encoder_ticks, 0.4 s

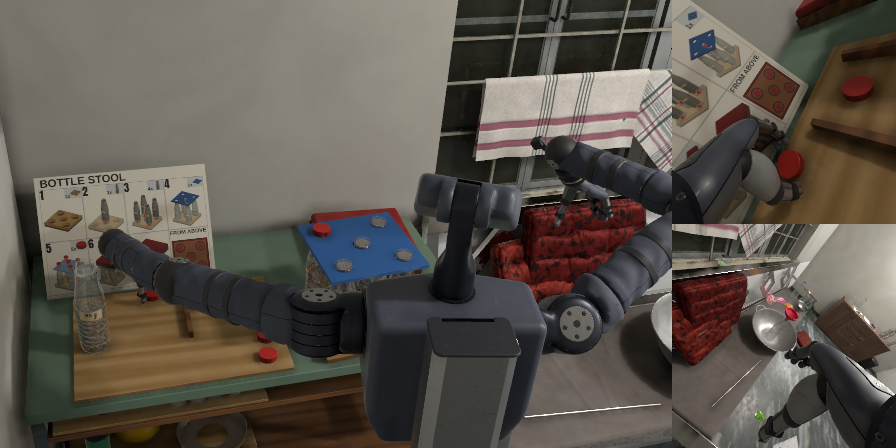R joints 140 54 -131 102 81 -97 104, 522 -397 303, 0 0 -100, 38 -92 0, 96, tips 15 -12 123, 21 106 124, 4 106 125, -12 107 122, -28 104 102. L joints 76 58 -98 28 141 -57 -71, 590 612 29, 0 -1 -100, -92 40 0, 56, tips 15 -10 125, 23 -81 125, 6 -82 125, -10 -40 66, -22 -39 60. Torso joints 652. Base. Camera -1039 299 1255, 84 -7 -53, -5 -100 5
3643,2659,561,3213,2973,942,3229,96,15,-12,123,21,106,124,4,106,125,-12,107,122,-28,104,102,2913,2709,933,2366,3650,1400,1243,56,15,-10,125,23,-81,125,6,-82,125,-10,-40,66,-22,-39,60,652,0,0,2048

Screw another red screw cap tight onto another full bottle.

3644,2659,562,3213,2973,942,3228,96,15,-12,123,21,106,124,4,106,126,-12,107,122,-28,104,102,2903,2704,955,2355,3636,1395,1242,42,15,-17,125,23,-73,125,6,-74,125,-10,-40,65,-21,-39,60,651,0,0,2048
